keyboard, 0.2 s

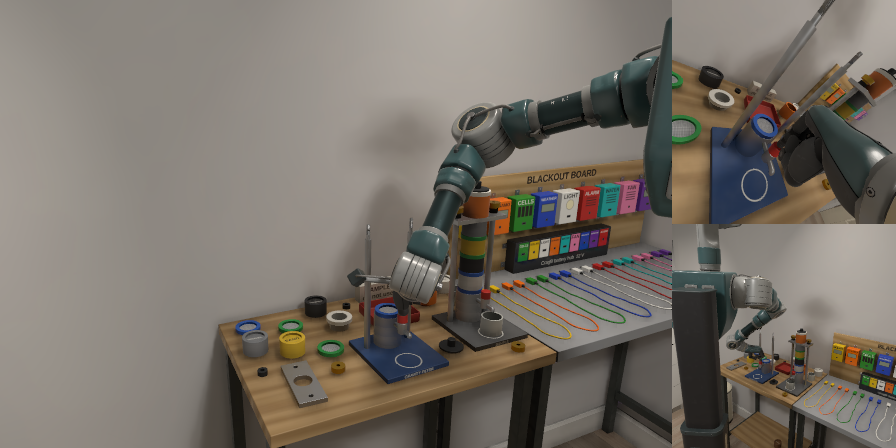R 136 480 959, 3 94 34, 13 -34 93, 0, tips 21 44 80, 16 54 126, 6 44 74, -10 40 66, -22 39 60. Base. Camera 595, 0 29 96, 100 1 0

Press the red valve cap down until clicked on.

> index 0 -2 -1
